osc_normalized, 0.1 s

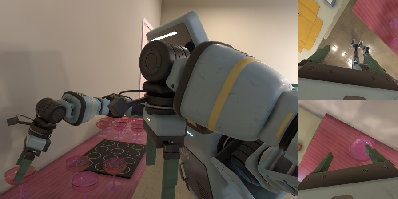R 683 -10 132, 43 12 -90, 29 -96 1, 101. L 325 318 272, 0 0 -100, 0 -100 0, 110. Base. Camera 431 656 465, -23 -96 -14, -97 22 6

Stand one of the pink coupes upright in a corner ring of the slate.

[0.002, -0.096, 0.007, -0.001, -0.001, 0.024, -0.84, 0.000, 0.000, 0.000, 0.000, 0.000, 0.000, -1.00, 0.000, 0.000, 0.000]
